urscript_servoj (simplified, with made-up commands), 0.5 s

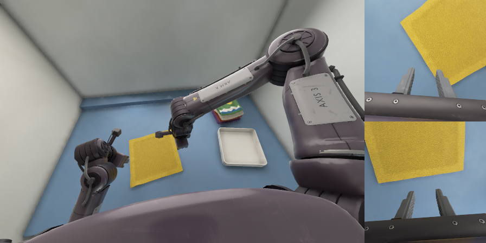R joints 105 17 -123 114 -57 -9 87, 414 -39 125, 20 4 -98, 97 10 21, 40. L joints -18 19 -13 138 38 -104 134, 362 231 141, 25 0 -97, -50 -86 -13, 41. Torso joints 786. Base. Camera 127 -11 688, 59 -9 -80, -16 -99 0
right: servoj([1.8373, 0.2918, -2.1427, 1.9891, -0.9903, -0.1650, 1.5254])
right: rq_move(162)
left: servoj([-0.3203, 0.3391, -0.2290, 2.4041, 0.6557, -1.8125, 2.3411])
left: rq_move(160)
set_torso([0.786])
set_base([0.000, 0.000, 0.0000])

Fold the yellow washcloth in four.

right: servoj([1.8118, 0.2365, -2.1281, 1.8274, -0.9943, -0.0597, 1.4349])
right: rq_move(152)
left: servoj([-0.1764, 0.2641, -0.1837, 2.2684, 0.5901, -1.8937, 2.1218])
left: rq_move(157)
set_base([0.000, 0.000, -0.0004])
